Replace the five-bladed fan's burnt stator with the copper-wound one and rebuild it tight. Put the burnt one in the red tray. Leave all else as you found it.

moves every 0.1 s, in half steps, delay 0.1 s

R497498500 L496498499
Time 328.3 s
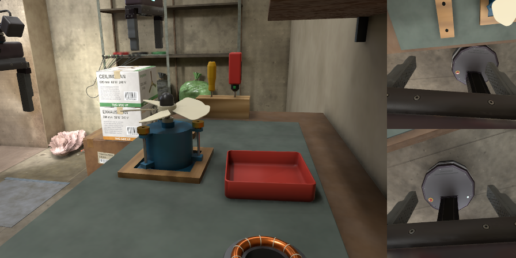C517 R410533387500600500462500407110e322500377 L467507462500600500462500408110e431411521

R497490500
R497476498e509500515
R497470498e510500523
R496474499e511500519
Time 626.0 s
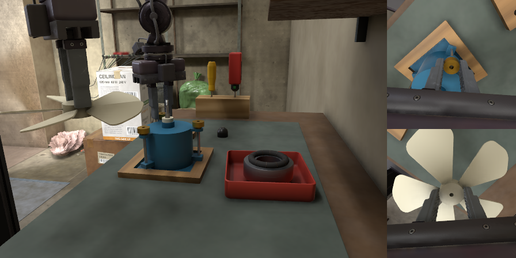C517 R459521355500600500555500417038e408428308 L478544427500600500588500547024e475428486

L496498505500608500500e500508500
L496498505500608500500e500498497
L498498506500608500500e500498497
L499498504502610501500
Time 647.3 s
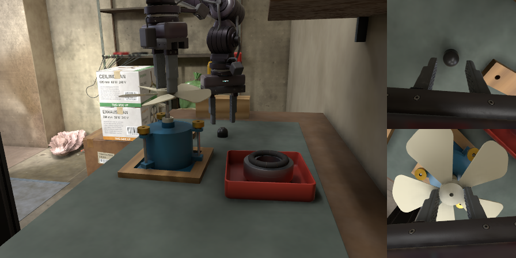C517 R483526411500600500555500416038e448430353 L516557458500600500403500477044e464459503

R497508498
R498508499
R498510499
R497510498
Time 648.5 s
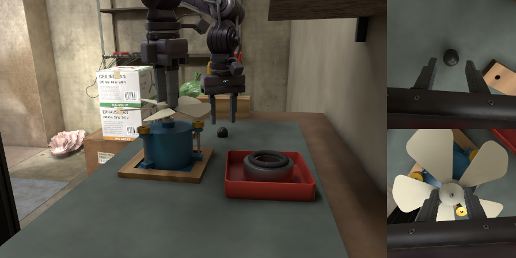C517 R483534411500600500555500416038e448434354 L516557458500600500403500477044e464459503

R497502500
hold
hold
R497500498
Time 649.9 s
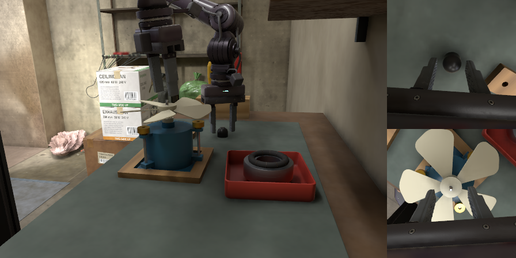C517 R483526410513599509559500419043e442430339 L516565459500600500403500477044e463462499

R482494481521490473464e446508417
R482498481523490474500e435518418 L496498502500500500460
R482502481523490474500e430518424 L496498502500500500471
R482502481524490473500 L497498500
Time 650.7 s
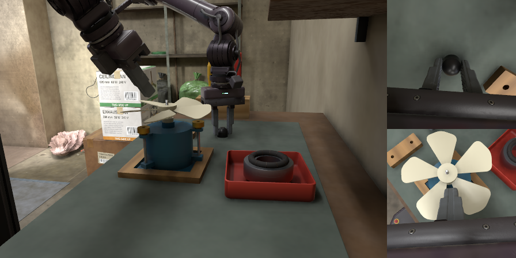C517 R475527401544577545571501429000e410438310 L516565459500600500403500477029e463462500

R487512490524490476500
R489516491522490479500
R494526495517494485500
R497536498509498492500
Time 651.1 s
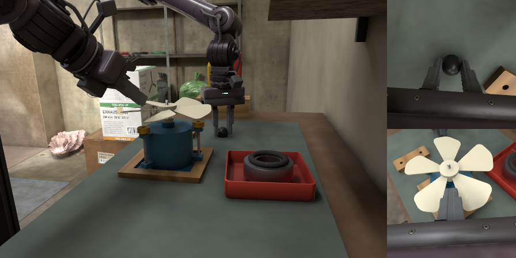C517 R473529399552562559575500434000e402442307 L516565459500600500403500477029e463462500

R498538503e517522514
R499532504e520516513
R499518502
hold
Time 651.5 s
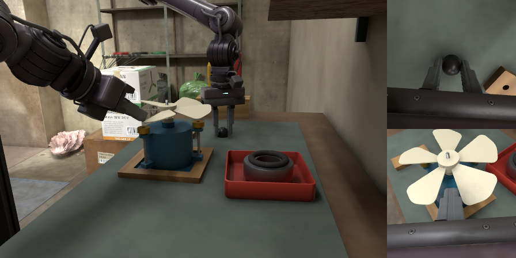C517 R473538399553558562576500435000e404447309 L516565459500600500403500477029e463462500

hold
hold
R499498502
hold
R500498503
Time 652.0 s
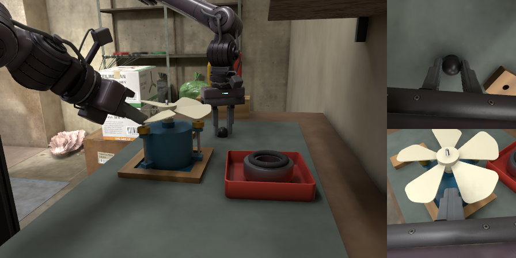C517 R473538399553558562576500435000e404447309 L516565459500600500403500477029e463462500

R499500504 L498498503
R499500504
R499498502
hold
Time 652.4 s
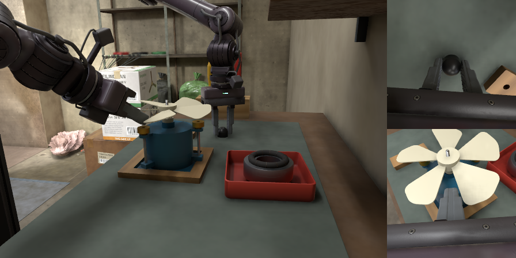C517 R473538399553558562576500435000e404447310 L516565459500600500403500477029e463462500

hold
L497478500500492500500
L496454499500482500500
L492436494500474500500
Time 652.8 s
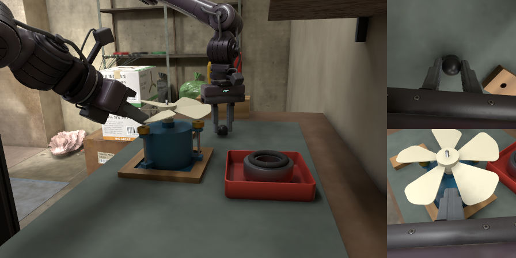C517 R473538399553558562576500435000e404447310 L516560459500600500404500471029e463461502

L485426486500468500500
L481424475500466500500e510476510
L474426465500466500500e517468501
L469432458502464501500e519466492
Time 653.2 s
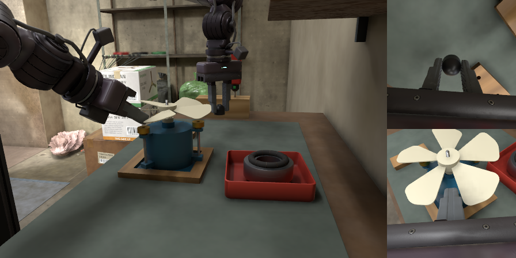C517 R473538399553558562576500435000e404447310 L512544453501600500415501448029e465456507

L466440453500464503500e520464485
L461446446499466502500e522458482
L460450444500466500500e523458474
L459454442500464500500e521460470
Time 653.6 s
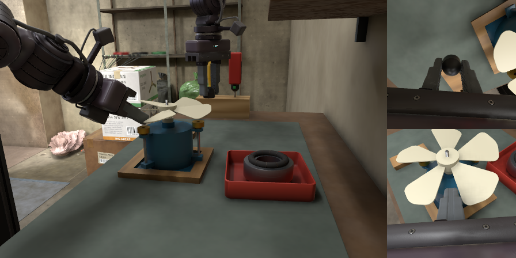C517 R473538399553558562576500435000e404447310 L505532442501600500432500427029e469447504

L457456441499464502500e519462466
L456462440499466502500e518460461
L455464437500466500500e518456451
L455468437500464500500e515456448
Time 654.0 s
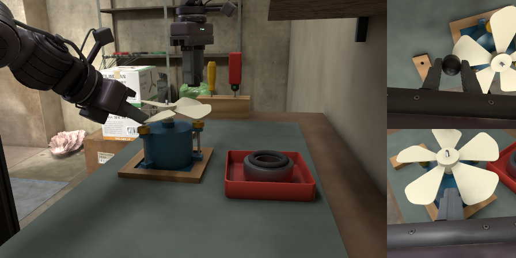C517 R473538399553558562576500435000e404447310 L495523428500600500453500412029e473438496

L454470439500464500500e511462447
L457474441500468500500e508464445
L463478450499472502500e506462447
L473484463499480502500e501468463
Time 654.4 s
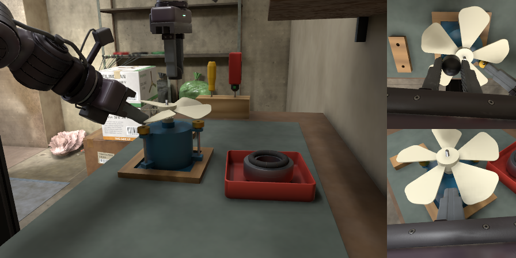C517 R473538399553558562576500435000e404447309 L486518415500600500477500403029e475429485

L481490475500486500500e499476469
L490496490e500488484
Re508500503 L496498499e499496494
hold
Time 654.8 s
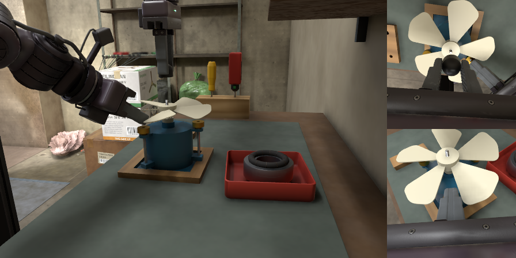C517 R473539399553558562576500435000e404448309 L484517411500600500483500402029e475426481

hold
hold
hold
L498514503498498499500
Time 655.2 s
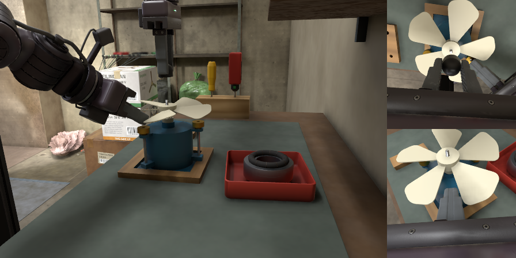C517 R473538399553558562576500435000e405447310 L484517411500600500483500402029e475426481

L498530503498496499500
L499538504
L499538504
L498532503
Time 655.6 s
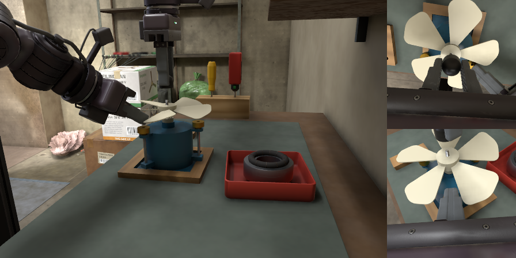C517 R473538399553558562576500435000e405447310 L484525412500600500484500401029e474430480

L497524500
L498518503
L498512503
L498510503
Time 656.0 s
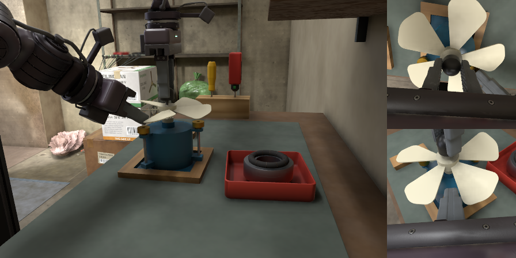C517 R473538399553558562576500435000e405447310 L484529411500600500484500401029e474433480

L499510502
L499506502
hold
hold
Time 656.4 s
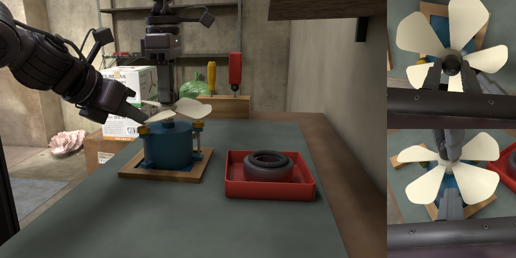C517 R473538399553558562576500435000e405447310 L484531411500600500484500401029e474434479

hold
L499500502500522500500
L499502502500550500500e500484490
L498502503500576500500
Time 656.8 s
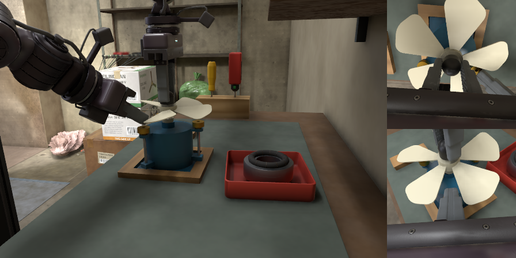C517 R473538399553558562576500435000e405447310 L484531411500600500472500404029e474433479

L498504503500598500500
L498504503500608500500e501474483
L498506503500610500500
L499506504500610500500e499470482
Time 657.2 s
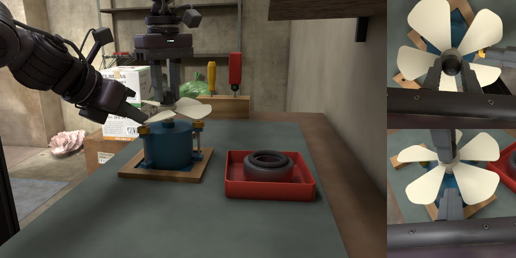C517 R473538399553558562576500435000e405447310 L484531411500600500410500457029e474426476

L499506504500610500500
L499506504500608500500e496470479
L499506504500608497500
L499506504500610497500
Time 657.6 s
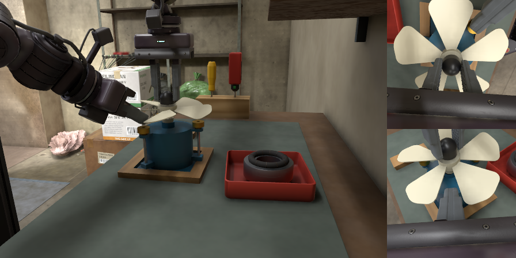C517 R473538399553558562576500435000e405447310 L483531411500600500407500537029e473418472

L500506503501610498500
L500506503501610498500e497496488
L500506503498610499500e500506497
L500506503498608499500e500504497
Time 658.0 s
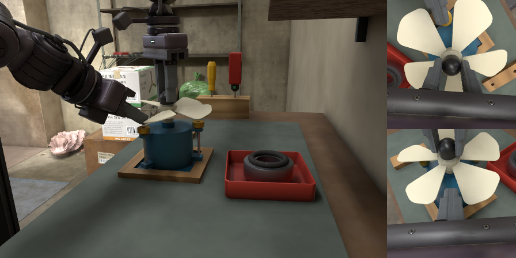C517 R473538399553558562576500435000e405447310 L483531411500600500465500594029e472415470

L500506503498608499500e502508501
L500506503498610499500e502510501
L500506503498610499500e499506494
L499506502498610499500e500502497
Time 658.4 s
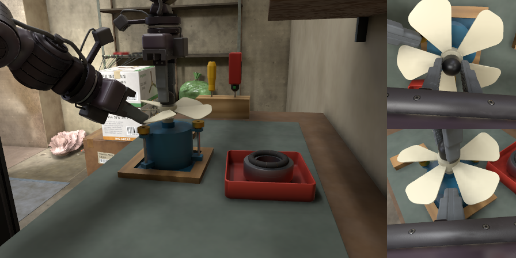C517 R473538399553558562576500435000e405447310 L484531411500600500536500593029e473415470

L499506502498610499500e502508501
L499506502498608499500e502512501
L499506502498608499500e500504497
L499506502498610499500e500502497
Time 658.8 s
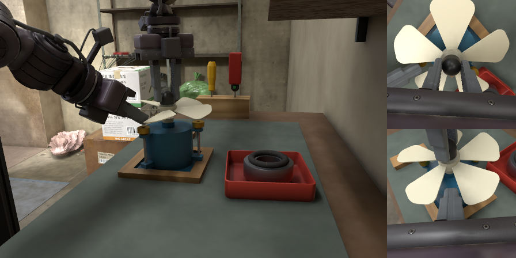C517 R473538399553558562576500435000e405447310 L484531411500600500593500536029e473415470

L499506502500610500500e502508501
L499506502500610500500e501512498
L499506502498610499500e500502497
L499506502498608499500e500500497
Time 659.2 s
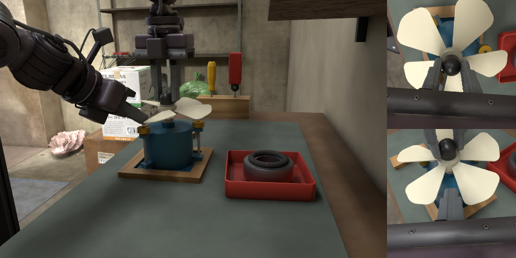C517 R473538399553558562576500435000e405447310 L484531411500600500584500446029e473415470

L499506502498604499500
L499506502498588499500
L499506502498564499510
L499506502498538499509
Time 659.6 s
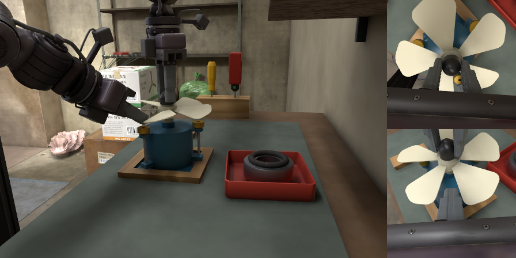C517 R473538399553558562576500435000e405446310 L484531411500600500538500408029e472412468

L499506502498518499500
hold
hold
L498496503
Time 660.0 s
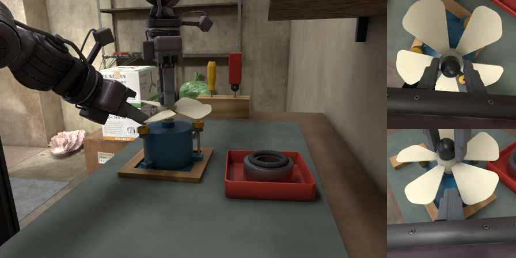C517 R473538399553558562576500435000e405447310 L484532411500600500526500404038e471411467

hold
hold
hold
hold
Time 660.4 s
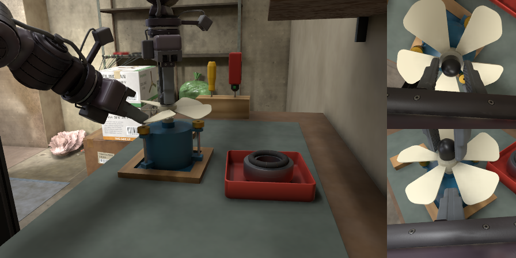C517 R473538399553558562576500435000e405446310 L484532411500600499527499404038e471411467

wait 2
L498500503500478500500
L498498503500450500500
L498498503500424500500
L499498502500402500500
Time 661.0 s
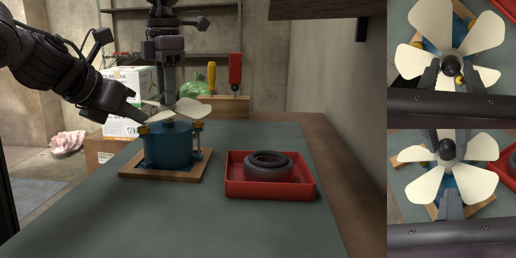C517 R473538399553558562576500435000e405446310 L484532411500600499551499414038e472414469

L500500503500394500500
L499498504500392500500
L498498503500392500500
L498498503500392500500
